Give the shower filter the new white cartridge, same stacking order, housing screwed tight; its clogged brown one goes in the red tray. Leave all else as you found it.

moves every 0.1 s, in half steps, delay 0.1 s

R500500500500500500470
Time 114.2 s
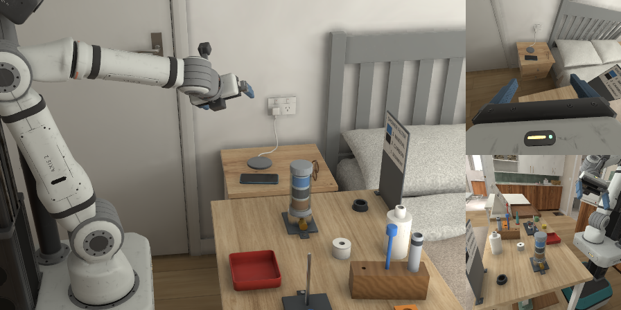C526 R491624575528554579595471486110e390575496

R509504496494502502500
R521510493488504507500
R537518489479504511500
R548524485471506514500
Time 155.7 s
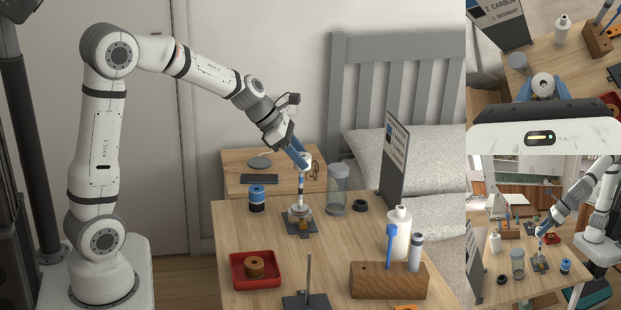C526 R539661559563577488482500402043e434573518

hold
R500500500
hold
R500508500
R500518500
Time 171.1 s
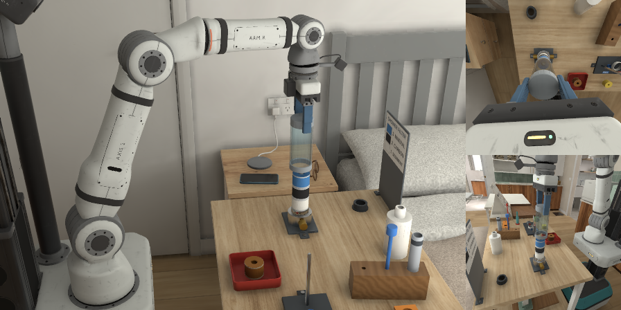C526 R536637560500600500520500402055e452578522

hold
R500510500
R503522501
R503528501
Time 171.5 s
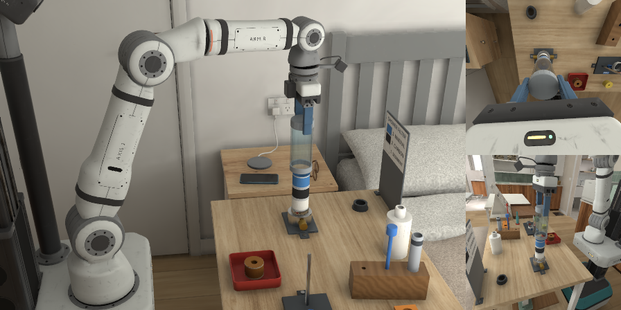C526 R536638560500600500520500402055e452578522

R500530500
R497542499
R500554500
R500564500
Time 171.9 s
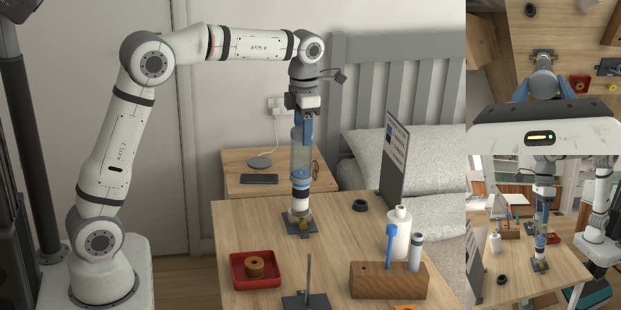C526 R536646560500600500520500402055e452579522

R500566500
R500562500
R500556500
R500544500
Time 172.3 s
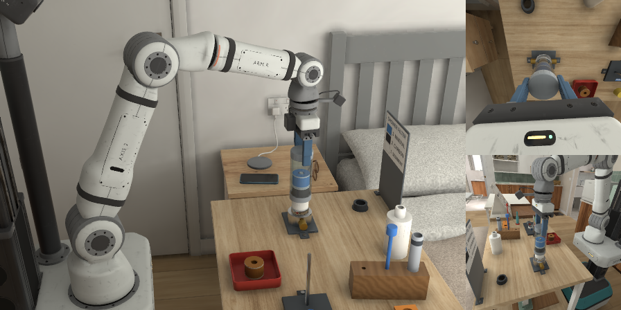C526 R537660560500600500520500402055e454580523

R498528501
R500518500
R500516500
R500512500
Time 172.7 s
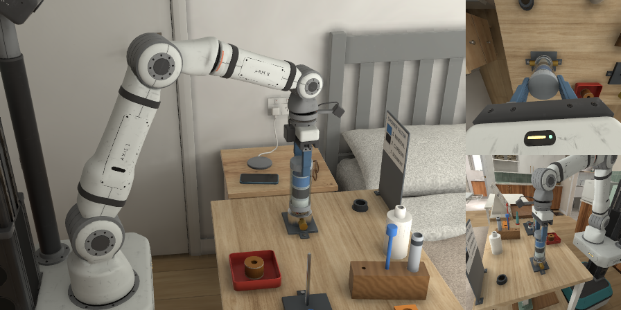C526 R536666560500600500520500402055e456580523

hold
hold
R500502500500546500500
R500502500500592500500
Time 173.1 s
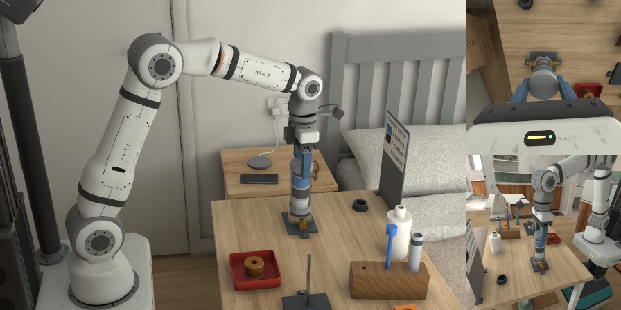C526 R536667560500600500517500401055e456580524

R499502498500612500500
R497502499502614499500
R497502499502616499500
R497502499502616499500
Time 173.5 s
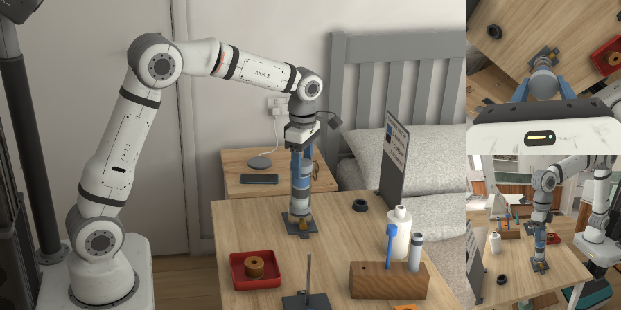C526 R536667560500600500441500419055e456580523

R497502499502616499500
R496502502502616499500
R496502502502616499500
R496502502502616499500
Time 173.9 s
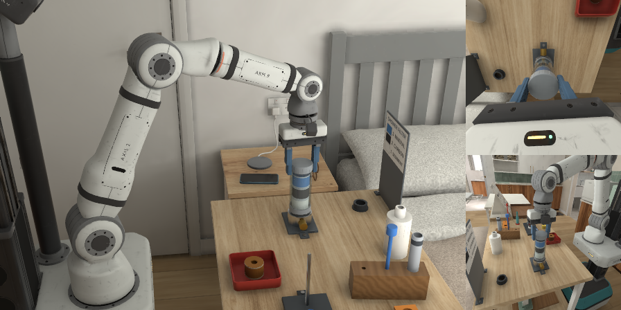C526 R536667560499600499400499490055e456580523

R496502502502614499500
R497502503502614499500
R497502503502616499500
R497502503501616497500
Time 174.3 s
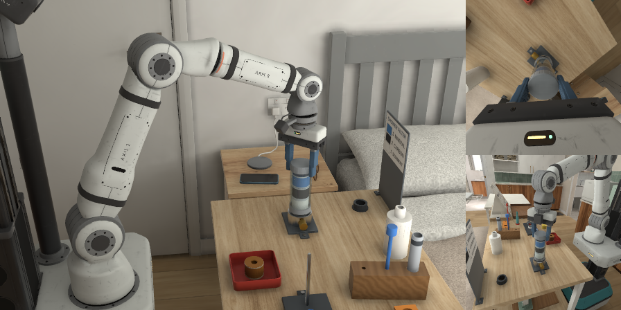C526 R536667560499600499426500567055e456580524

R497502503501616497500
R497502503501616497500
R500502504501616497500
R500502504502616499500
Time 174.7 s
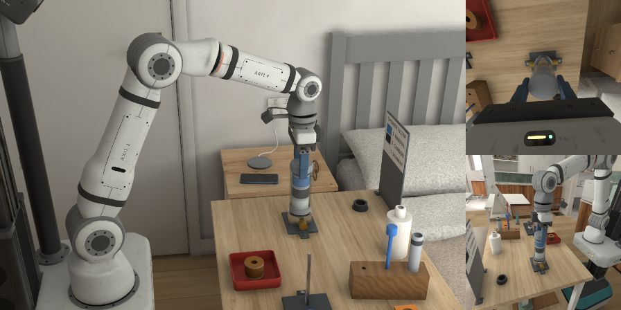C526 R536668560499600500500500600055e456580523

R500502504502614499500
R500502504502614499500
R500502504502616499500
R502502504502616499500
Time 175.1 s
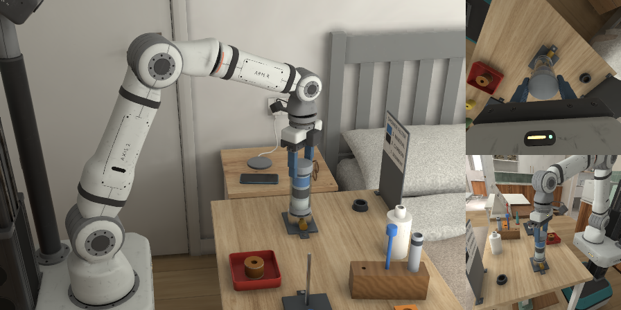C526 R536668560499600500574500568055e456580524

R502502504502616499500
R501502502502616499500
R501502502502616499500
R501502502502616499500
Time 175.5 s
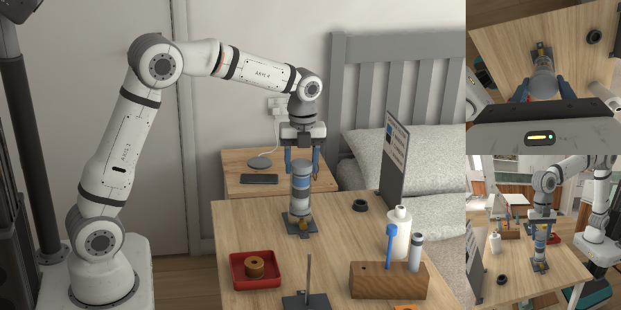C526 R536668560499600500600500490055e456581524

R501502502502614499500
R501502502501606497510
R501502502501568497500
R501502502501528497500
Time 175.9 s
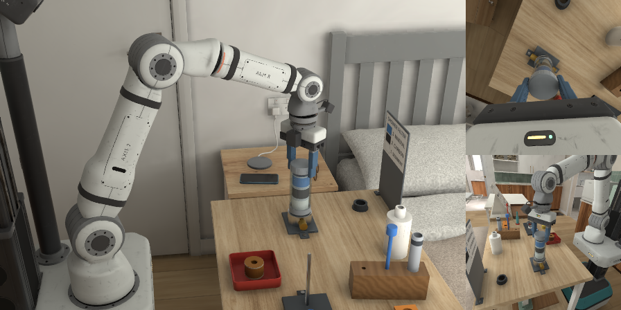C526 R536668560500600500565500424055e456581524

hold
hold
R499500498500500500500
R500500500500492500500
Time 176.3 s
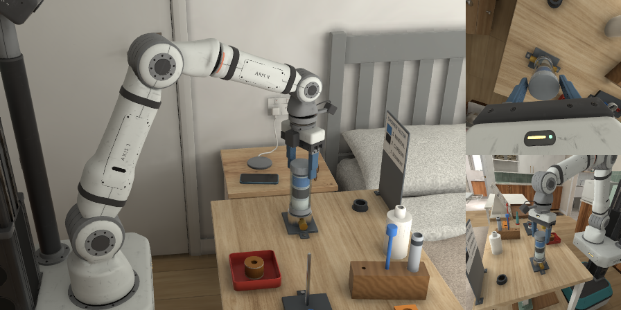C526 R536668561500600500560500420065e456581524

R500498500500454500500
R497498499500412500500
R497498499500392500500
R499498498500386500500
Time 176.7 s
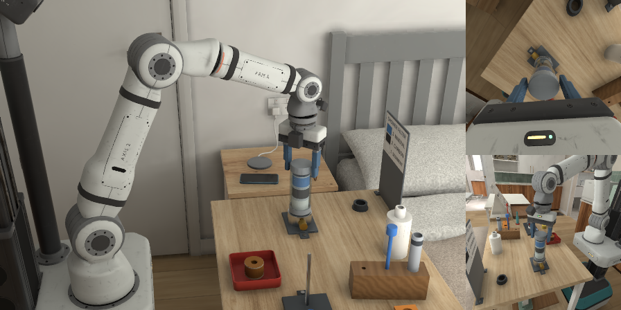C526 R536668560500600500588500453065e456580524

R499498498498386501500
R497498499497386499500
R498500501500386500500
R500500500500386500500
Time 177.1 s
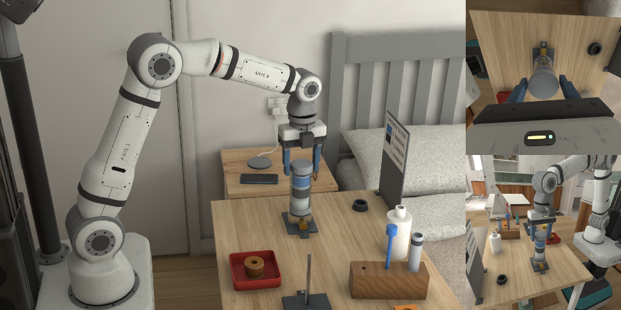C526 R536668560500600500594500533065e456580524

R502500499500386500500
R500500500500386500500
R498498501500386500500
R500500500498386501500
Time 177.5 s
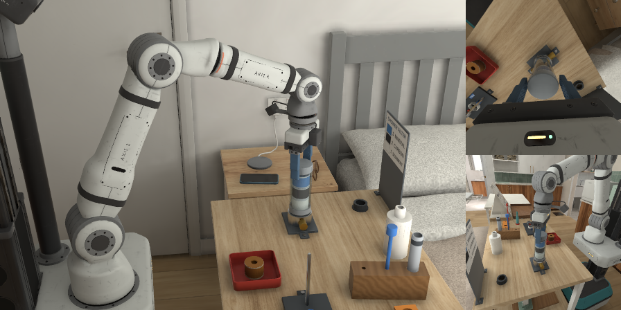C526 R536668560500600501539500592065e456580523

R500500500497386499500
R500500500499386498500
R497498499500386500500
R499500498498386501500
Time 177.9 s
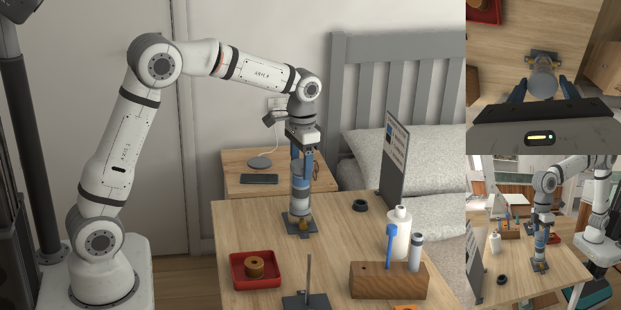C526 R536668560500600500458500591065e456580524

R500500500498386501500
R500500500500386500500
R500498500500386500500
R500500500500386500500
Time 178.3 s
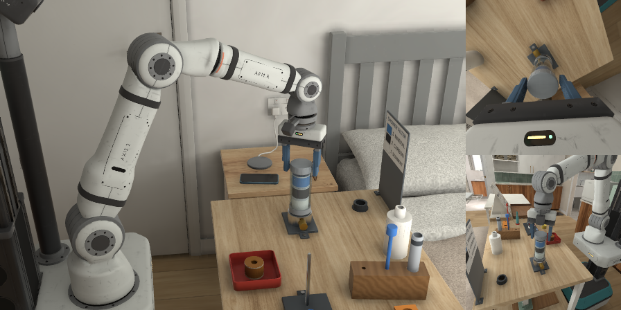C526 R536668560500600500404500530065e456580524

R500500500500386500500
R500500500499386498500
R500500500499386498500
R498500501498386501500
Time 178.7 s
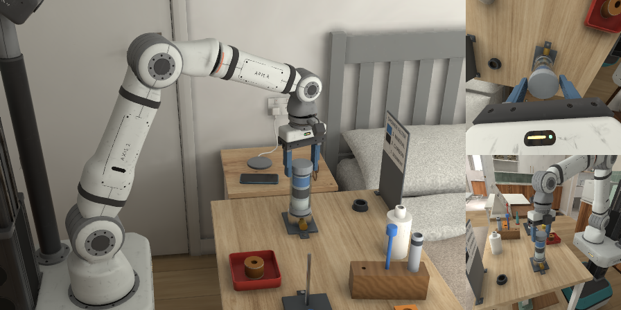C526 R536668560500600500414500449065e456580523

R500500500498386501500
R500498500500386500500
R500498500500386500500
R500500500500394500500
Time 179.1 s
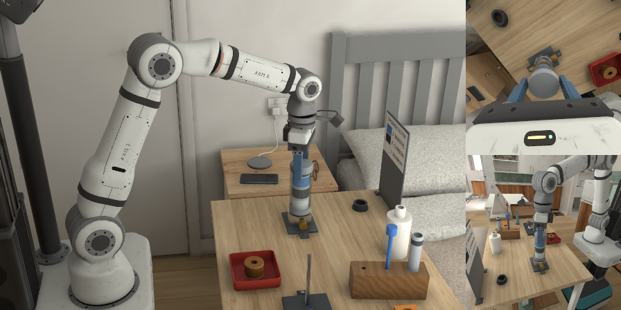C526 R536668560500600500480500402065e456580524

R500500500500432500500
hold
hold
R500500500500500500480
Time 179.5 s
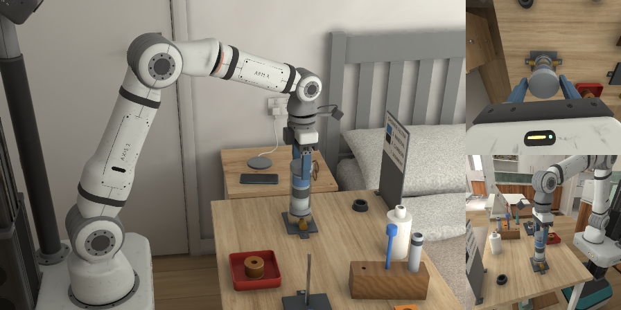C526 R536668560500600500520500402065e456580524

hold
hold
hold
hold
hold
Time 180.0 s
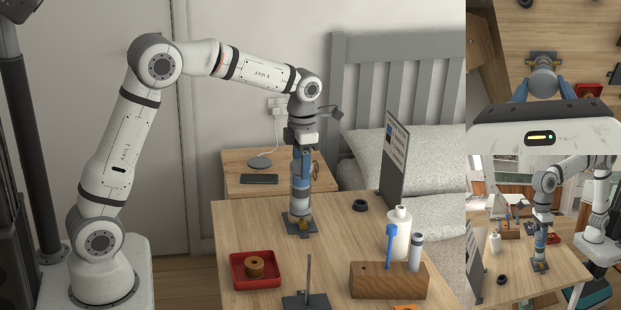C526 R536668560500600500520500402056e456580524

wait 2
R499500503500546500500
R499500503502592499500
R499502503502614499500
R499502503502616499500
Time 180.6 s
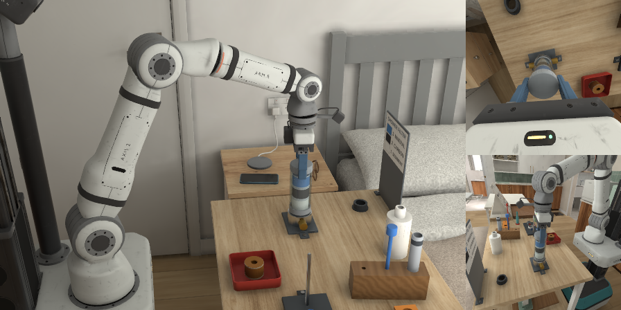C526 R536668560500600500489500401055e456580524

R499502503502616499500
R499502503502614499500
R499502503502616499500
R499502503502616499500
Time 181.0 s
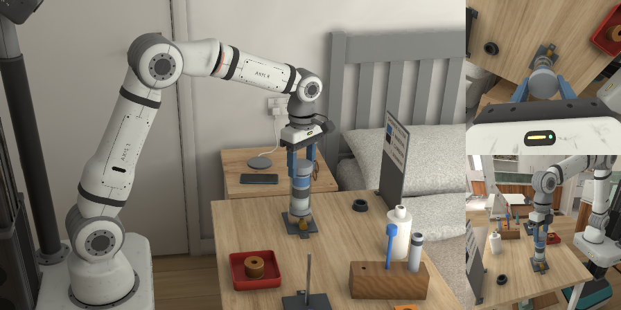C526 R536668560500600499419499441055e456581524

R499502503502616499500
R498502501502616499500
R498502501501616497500
R498502501501616497500
